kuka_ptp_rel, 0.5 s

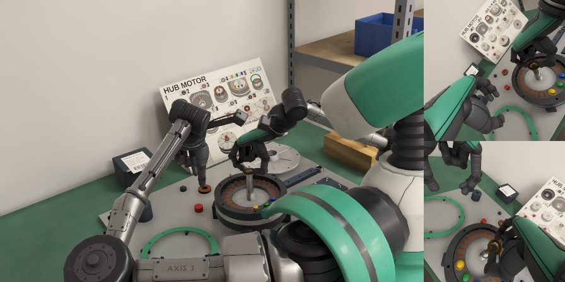R joints 64 27 -48 117 48 -92 49, 474 5 157, -7 18 -98, 94 33 -1, 16, tips 17 25 107, 18 66 108, 7 45 65, -10 41 58, -22 41 52. L joints 92 61 -64 123 77 -80 37, 469 147 215, -1 1 -100, -91 41 1, 36, tips 15 -21 124, 24 -73 125, 6 -72 125, -10 -40 66, -21 -39 60. Torso joints 237. Base. Camera -269 554 742, 76 -46 -46, -56 -83 -9

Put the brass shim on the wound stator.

R: PTP_REL {A1 -1.35, A2 0.53, A3 -0.61, A4 0.21, A5 -1.04, A6 1.30, A7 -0.16}
R: GRIP(0.7)
